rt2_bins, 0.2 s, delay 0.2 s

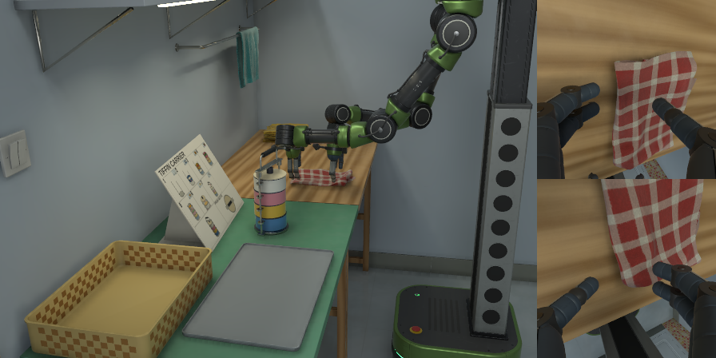R 482 50 71, 2 -40 -92, -7 -92 40, 58, tips 0 -39 146, 12 36 147, -12 36 146. L 635 49 71, -2 -39 -92, 0 -92 40, 57, tips 0 37 146, 12 -37 147, -12 -37 147. Base. Camera 176 2124 787, 25 -91 -33, -97 -26 -4

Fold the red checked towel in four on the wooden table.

0 128 123 131 145 124 127 141 128 128 128 128 128 128 128 128 128 127 123 131 146 132 127 142 128 128 128 128 128 128 128 128 128 128 128 128
